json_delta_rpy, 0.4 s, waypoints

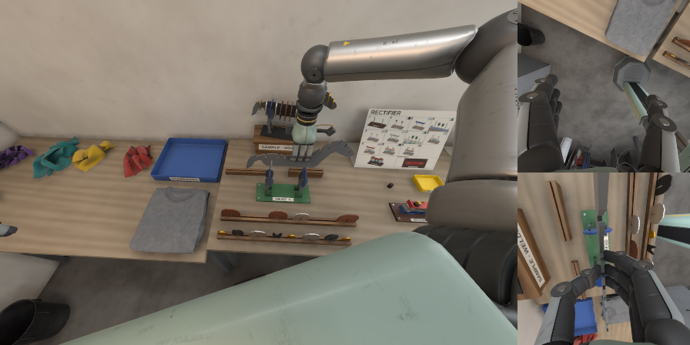R 498 -281 271, -11 2 -99, -94 32 11, 0, tips 0 -10 144, 23 6 146, 0 5 146, -23 5 146. L 339 446 460, 0 0 -100, 0 -100 0, 126, tips 0 76 145, 23 -74 147, 0 -74 147, -23 -74 147. Base. Head -16 53. Camera 125 -19 755, 57 -17 -80, -28 -96 0

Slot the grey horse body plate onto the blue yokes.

{"right": {"position": {"x": -0.7, "y": 3.8, "z": -16.2}, "rotation": {"roll": 0.5, "pitch": 0.1, "yaw": -0.1}, "thumb": {"thumb_x": 0.0, "thumb_y": 21.1, "thumb_z": -11.1}, "index": {"index_x": 0.0, "index_y": -11.8, "index_z": -5.7}, "middle": {"middle_x": 0.0, "middle_y": -11.7, "middle_z": -5.3}, "ring": {"ring_x": 0.0, "ring_y": -12.2, "ring_z": -5.8}}, "left": {"position": {"x": 1.1, "y": -1.0, "z": 0.3}, "rotation": {"roll": 0.0, "pitch": 0.1, "yaw": 0.0}}, "base": {"forward": 0.1, "left": 0.1, "turn_left": 0.0}, "head": {"pan": 0.2, "tilt": 0.0}}
